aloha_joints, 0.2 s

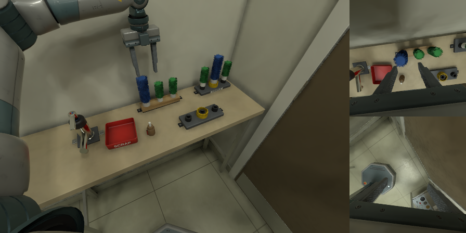R joints 28 105 -8 131 -66 96 -142, 335 -475 251, 0 0 -100, 0 -100 0, 128. L joints 110 41 -101 86 -75 93 -95, 663 287 228, 0 0 -100, 66 -75 1, 67. Torso joints 686. Base. Head 15 47. Camera 132 20 562, 66 18 -73, 26 -97 0
[1.916, 0.722, -1.765, 1.505, -1.317, 1.617, -1.658, 0.52, 0.489, 1.829, -0.139, 2.286, -1.158, 1.684, -2.483, 1.00, 0.686, 0.000, 0.000, 0.000, 0.260, 0.813]

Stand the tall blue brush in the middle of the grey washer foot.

[1.920, 0.766, -1.773, 1.496, -1.328, 1.628, -1.711, 0.52, 0.487, 1.829, -0.137, 2.285, -1.158, 1.684, -2.484, 1.00, 0.686, 0.000, 0.000, 0.000, 0.259, 0.813]
